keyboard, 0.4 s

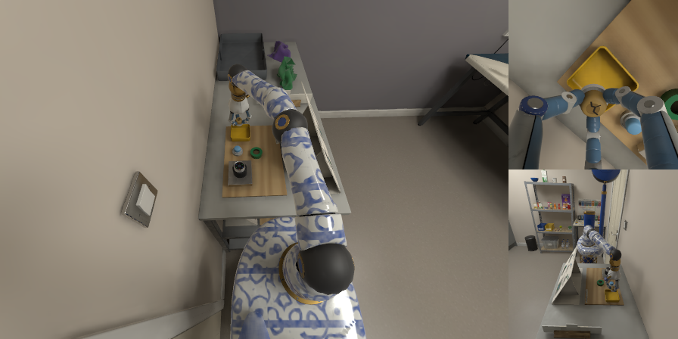R -74 644 698, -6 99 15, 29 16 -94, 27, tips 0 -21 146, 19 11 146, -19 11 146. Base. Head 0 57. Camera 753, 0 84 54, 100 0 0

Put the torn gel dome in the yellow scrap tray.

> f11 w1 x15
